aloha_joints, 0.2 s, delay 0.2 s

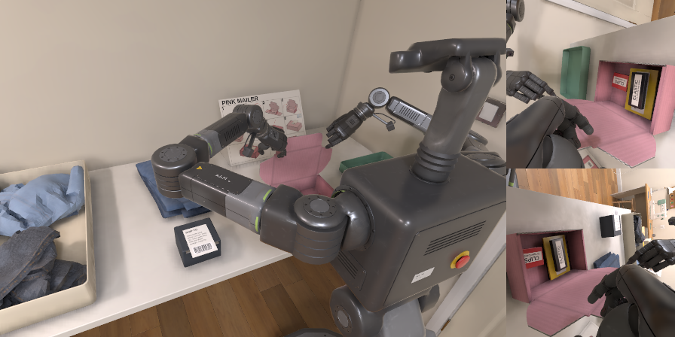R joints 70 54 -57 96 105 -72 -94, 512 -203 227, 55 15 -82, -44 89 -13, 29, tips 15 17 124, 15 77 126, 6 44 74, -10 40 66, -22 39 60. L joints 90 40 -86 97 105 -53 -77, 512 56 228, 55 -15 -82, 44 89 13, 29, tips 15 -16 124, 15 -77 125, 6 -44 74, -10 -40 66, -22 -39 60. Torso joints 316. Base. Camera -288 495 791, 75 -35 -57, -39 -92 5
[1.577, 0.694, -1.501, 1.701, 1.824, -0.920, -1.343, 0.31, 0.015, -0.016, 0.124, 0.015, -0.077, 0.125, 0.006, -0.044, 0.074, -0.010, -0.040, 0.066, -0.022, -0.039, 0.060, 1.221, 0.938, -0.999, 1.671, 1.830, -1.256, -1.634, 0.30, 0.015, 0.017, 0.124, 0.015, 0.077, 0.126, 0.006, 0.044, 0.074, -0.010, 0.040, 0.066, -0.022, 0.039, 0.060, 0.316, 0.000, 0.000, 0.000]

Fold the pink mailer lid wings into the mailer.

[1.534, 0.670, -1.510, 1.668, 1.800, -0.891, -1.368, 0.30, 0.015, -0.016, 0.124, 0.015, -0.077, 0.126, 0.006, -0.044, 0.074, -0.009, -0.040, 0.066, -0.021, -0.038, 0.059, 1.187, 0.913, -1.011, 1.646, 1.805, -1.226, -1.658, 0.30, 0.016, 0.016, 0.125, 0.015, 0.077, 0.126, 0.007, 0.044, 0.075, -0.010, 0.040, 0.066, -0.021, 0.040, 0.060, 0.316, 0.000, 0.000, 0.000]
